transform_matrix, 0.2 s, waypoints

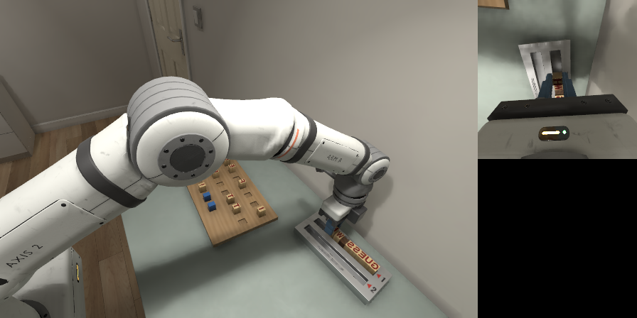R 750 -92 892, 1 0 -100, 100 8 1, 19. Base. Camera 360 -267 1417, 39 65 -65, 87 -50 1
matrix: -0.085 0.996 0.012 0.750 0.996 0.085 -0.002 -0.092 -0.004 0.012 -1.000 0.892; gripper: 0.019
base: 0.000 0.000 0.000

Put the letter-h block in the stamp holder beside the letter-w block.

matrix: -0.079 0.997 0.011 0.750 0.997 0.079 0.000 -0.094 -0.001 0.011 -1.000 0.885; gripper: 0.009
base: -0.001 0.000 0.000
